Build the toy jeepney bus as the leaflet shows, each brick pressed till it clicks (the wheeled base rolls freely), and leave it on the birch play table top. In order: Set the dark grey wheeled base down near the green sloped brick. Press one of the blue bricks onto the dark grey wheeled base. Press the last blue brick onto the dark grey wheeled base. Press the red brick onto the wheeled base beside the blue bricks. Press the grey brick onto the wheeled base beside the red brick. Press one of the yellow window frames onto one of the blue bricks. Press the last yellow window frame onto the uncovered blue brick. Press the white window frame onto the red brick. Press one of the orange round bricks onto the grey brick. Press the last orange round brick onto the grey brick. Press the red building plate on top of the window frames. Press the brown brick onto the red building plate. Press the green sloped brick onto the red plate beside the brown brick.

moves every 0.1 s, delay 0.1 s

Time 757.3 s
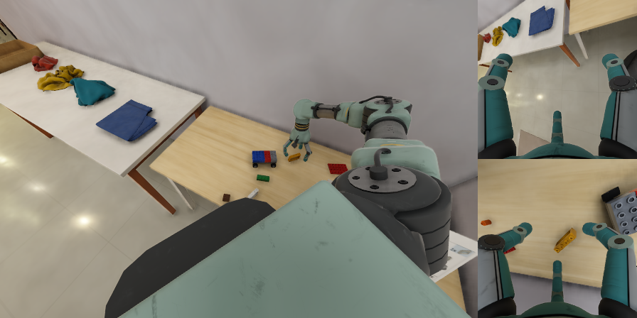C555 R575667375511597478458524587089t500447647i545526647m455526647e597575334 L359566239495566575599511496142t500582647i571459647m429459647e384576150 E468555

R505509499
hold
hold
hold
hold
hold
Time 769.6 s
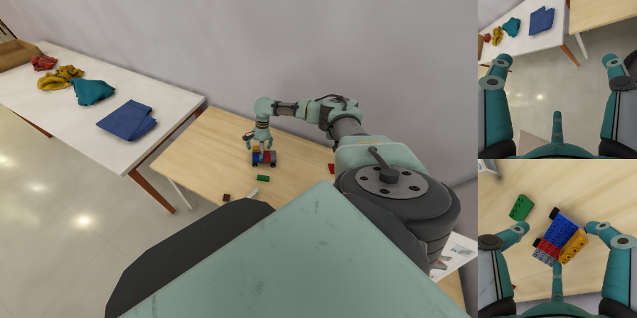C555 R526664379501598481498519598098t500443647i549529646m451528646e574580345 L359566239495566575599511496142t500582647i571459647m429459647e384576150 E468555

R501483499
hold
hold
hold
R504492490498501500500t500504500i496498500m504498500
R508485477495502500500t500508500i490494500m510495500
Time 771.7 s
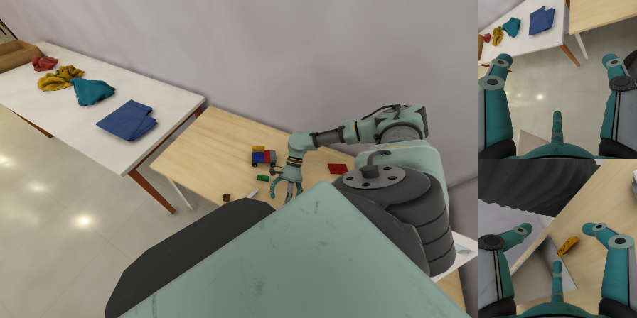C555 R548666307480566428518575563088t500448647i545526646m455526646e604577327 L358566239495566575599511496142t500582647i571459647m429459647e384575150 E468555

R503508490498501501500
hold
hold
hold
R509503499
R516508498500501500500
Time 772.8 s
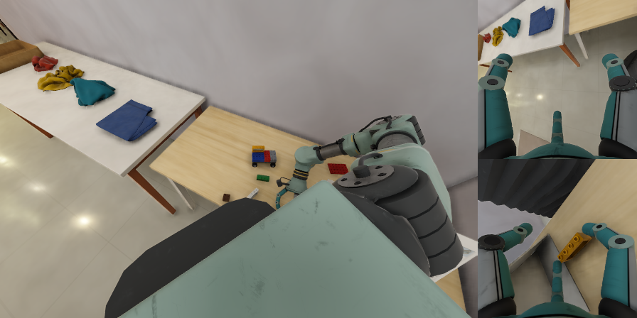C555 R554677304476564427520577561088t500448647i545526646m455526646e603583325 L358566239495566575599511496142t500582647i571459647m429459647e384575150 E468555

hold
hold
R501499499
Rt500504500i496498500m504498500
Rt500512500i489494500m511494500
Rt500512500
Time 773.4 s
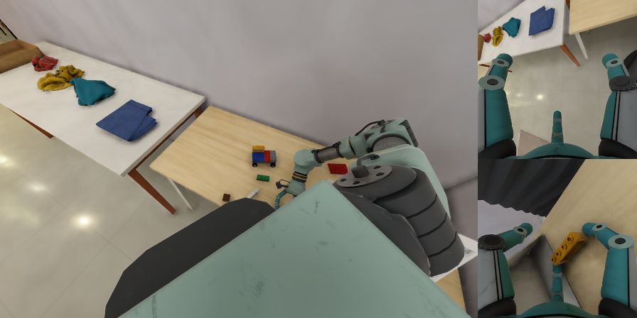C555 R554679304476564427521577561084t500450647i543525646m456525646e603584325 L358566239495566575599511496142t500582647i571459647m429459647e384575150 E468555

Rt500504500i498499500m502498500
Rt500505498i491495498m509495498
Rt500514496i478488494m522488494
Rt500525492i466481487m534482487
Rt500522492i465483485m535483485
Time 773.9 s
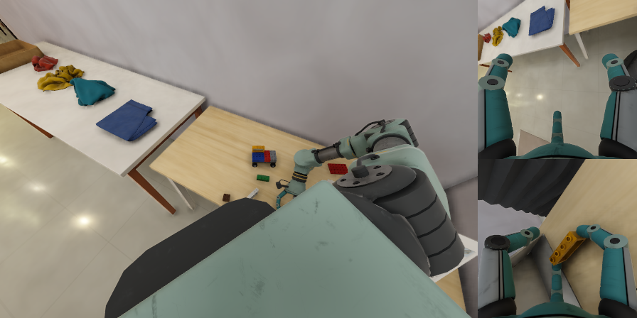C555 R554679304476564427521577561060t500467644i537516646m463516646e603584325 L358566239495566575599511496142t500582647i571459647m429459647e384575150 E468555

Rt500509497i470490489m530490489
R500496499t500482507i496509502m504508502
R500493499t500480508i496512502m504511502
R501486500i495512502m505512502
R501481500m507508500
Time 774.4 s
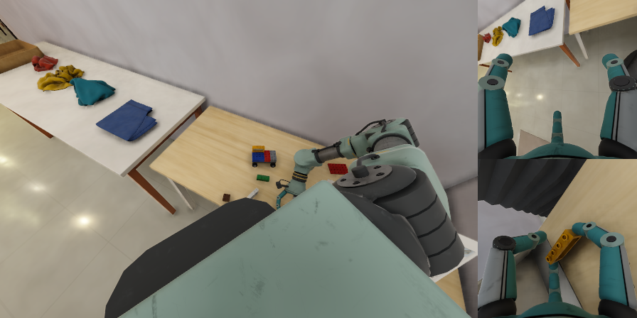C555 R554678304476564428521577561063t500465646i538518647m462517647e604583325 L358566239495566575599511496142t500582647i571459647m429459647e384575150 E468555

R501477499i492504500m508505500
R501476499i490502499m509502499
R500483499i489501499m510500499
Ri489499498m511498498
R500497499i488497498m512497498
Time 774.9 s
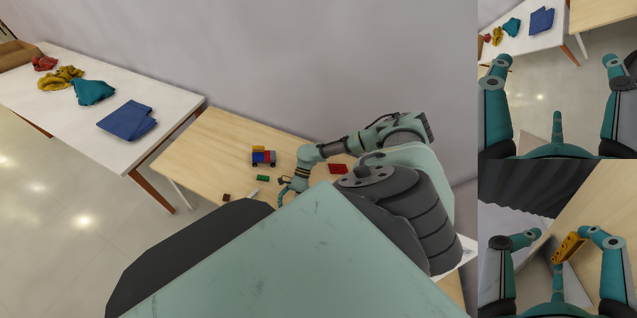C555 R554670304476565428521576561068t500463646i537524648m462524648e607577325 L358566239495566575599511496142t500582647i571459647m429459647e384575150 E468555

Ri487496498m513496498
Ri486496497m514495497
Ri485495497m515494497
Ri484495496
Ri484495496m517495496
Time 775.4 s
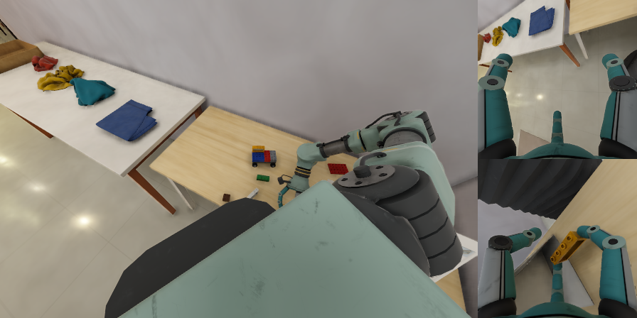C555 R554669304476564427521577561066t500463646i537521647m462521647e607577325 L358566239495566575599511496142t500582647i571459647m429459647e384575150 E468555

Ri483495496m518495496
Ri483495496m519495496
Ri482495496m519495496
Ri481496496m520496496
R499495503500497500500i480496495m521496495
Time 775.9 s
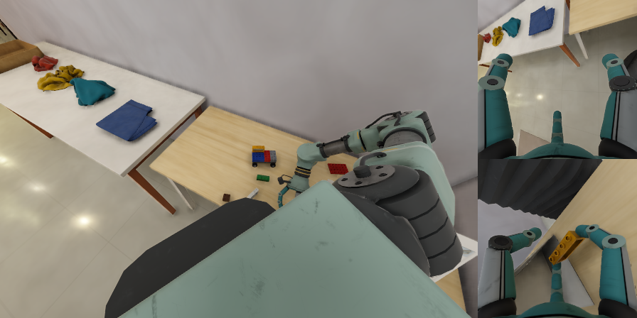C555 R554670304476564427521577561064t500463646i537519647m463519647e607577325 L358566239495566575599511496142t500582647i571459647m429459647e384575150 E468555

R497490508500492500500i479496495m521496495
R495487512500486500500i478496495m522496495e486501513
R493488514500481500500i477496495m523496494
R492490516500478500500i476496495
R492492516500477500500i476496494m524496494
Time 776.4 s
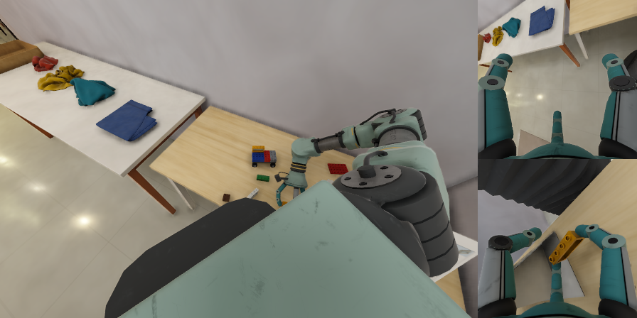C555 R552666308488564424510577564064t500463646i537519647m463519647e601578330 L358566239495566575599511496142t500582647i571459647m429459647e384576150 E468555

R493493516500476500500i475496494m525496494
R493493516500476500500i474496494m526496493
R492493516500476500500i473496493
R492493516500477500500m527496493
R492494516500477500500i472496493m528496493
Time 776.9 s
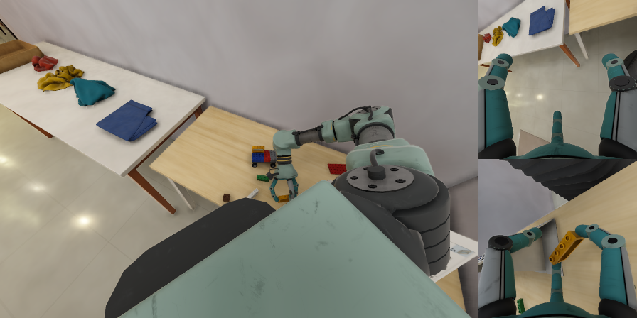C555 R549663316518564425484577562064t500463646i537519647m463519647e589582337 L358566239495566575599511496142t500582647i571459647m429459647e384576150 E468555

R492494516500477500500i471496492m529496492
R492494516500476500500i470496492
R492495515500476500500m530495491
R492495515500476500500i469496491
R493495515500476500500i468496491m531495491
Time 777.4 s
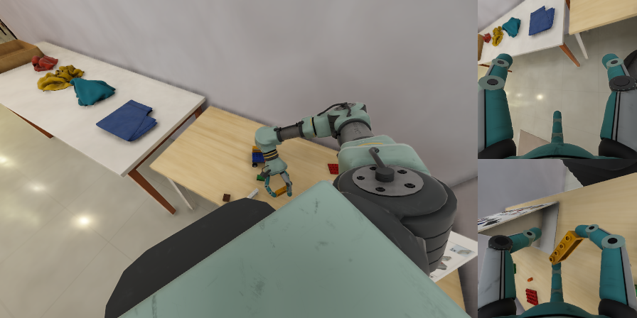C555 R547661323541564435465577554064t500463646i537519647m463519647e576584343 L359566239495566575599511496142t500582647i571459647m429459647e385576150 E468555

R493495516500477500500m532495490
R493495516500477500500i467495490m533495490
R493495516500477499500
R493495515500476500500i466495490m534495489
R493496515500476500500i465495489m535495489
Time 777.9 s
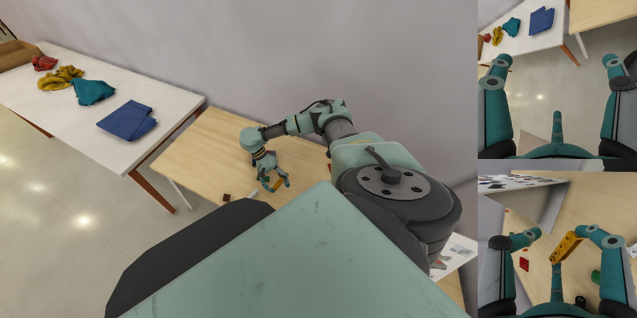C555 R544659330561564453449577538064t500463646i537519647m463519647e564583347 L359566239495566575599511496142t500582647i571459647m429459647e385576150 E468555

R493496515500476500500
R493496515500477500500i464495489m536495488
R493496515500477500500
R494496515500477500500i463495488m537495487
R494496515500476500500i462495488m538495487
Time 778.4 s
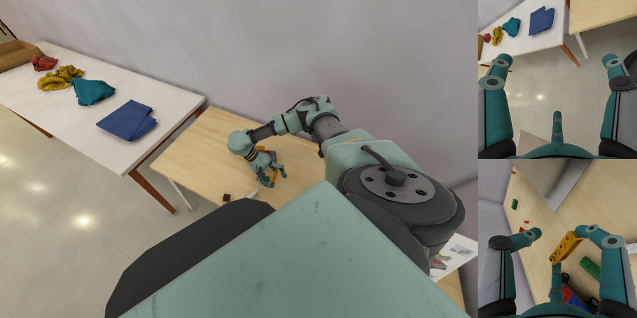C555 R541658338574564478439577518064t500463646i536519647m463519647e556583349 L359566239495566575599511496142t500582647i571459647m429459647e385576150 E468555

R494497515500476500500i462495487
R494497516500476500500i461495487m539494486e485495504
R495497515501477500500e485493504
R495497515501477500500i460494486m540494486
R494496515500477500500m541494485
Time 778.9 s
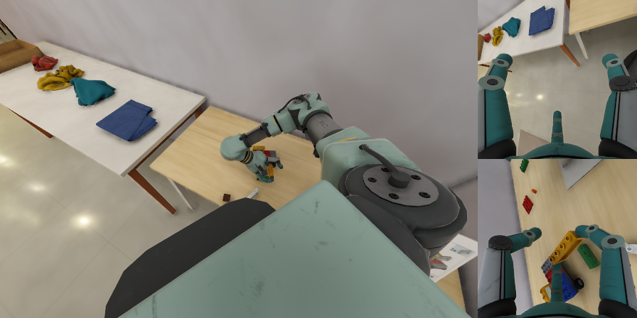C555 R538657346577563506437577495064t500463646i536519647m464519647e550580350 L359566239495566575599511496142t500582647i571459647m429459647e385576150 E468555

R495497515500477500500i459494485e494496502
R495498516500476500500i458494485m542494484
R495498516500476500500i458494484
R495498516500476500500i457494484m543493484
R495498515500477500500m543493483e512509496
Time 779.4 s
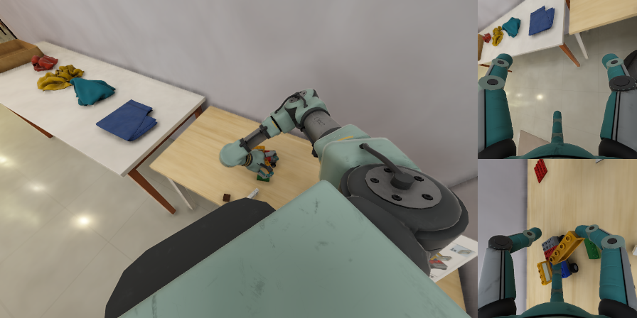C555 R534656355569563535444577471064t500463646i536520647m464520647e550580351 L359566239495566575599511496142t500582647i571459647m429459647e385576150 E468555

R495498515500477500500i457493483m544493483e517512494
R496499515500477500500e521514492
R496499516501477500500i456493482m544493482
R497500516501477500500i456494482
R496500516501476500500m544494482
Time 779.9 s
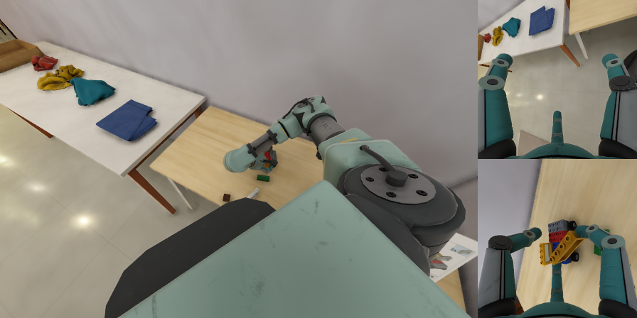C555 R531656362553563557458578453064t500463646i536520647m464519647e559585347 L359566239495566575599511496142t500582647i571459647m429459647e385576150 E468555

R496501516500476500500
R496501516500476500500
R496502516500476500500
R496504516500476500500m545494482
R496505516501476501500
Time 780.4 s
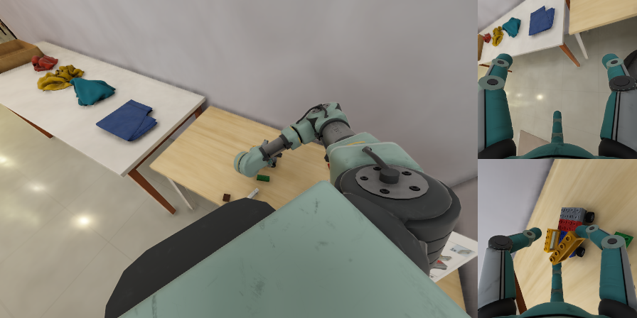C555 R529657369532563570475578442064t500463646i536520647m464520647e570585345 L359566239495566575599511496142t500582647i571459647m429459647e385576150 E468555

R496507515501476501500i455494482
R497509513500476500500m545494482
R498512511500479500500
R499515508500483500500i455495482
R499512504500489500500m545495482
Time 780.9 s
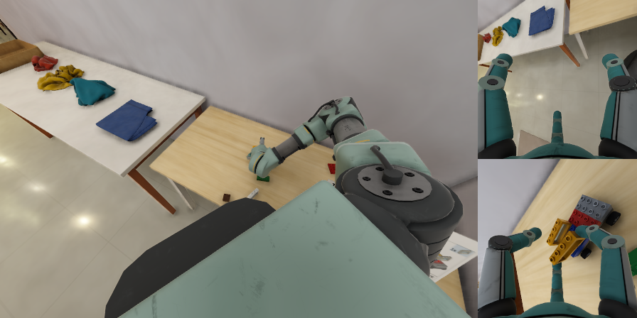C555 R526662376505563578497578437064t500463646i536520647m464520647e576581344 L359566239495566575599511496142t500582647i571459647m429459647e384576150 E468555

hold
R500501500
hold
hold
R501501500497500501500e499494503
R502502500494500502500e500491503
